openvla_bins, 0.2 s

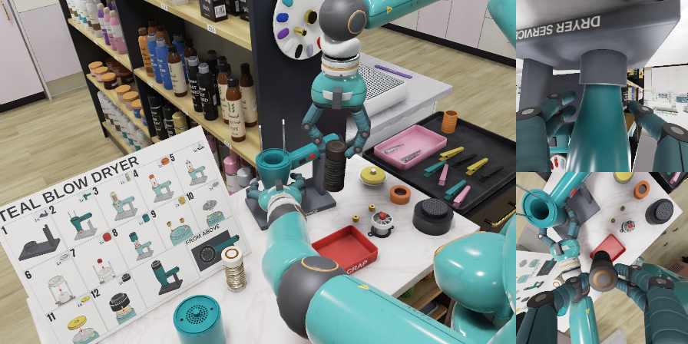R 142 -47 804, 6 79 61, 97 8 -21, 31, tips 0 -24 144, 12 24 146, -12 24 146. L 40 27 1041, -6 -29 96, -99 11 -3, 74, tips 0 46 145, 12 -45 147, -12 -45 147. Base. Camera 735, -8 -79 -60

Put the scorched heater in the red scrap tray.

138 159 139 133 192 178 33 128 128 128 128 128 128 128 128 128 128 128 128 128 128 128 151 128 128 128 128 128 128 128 128 128 128 128 128
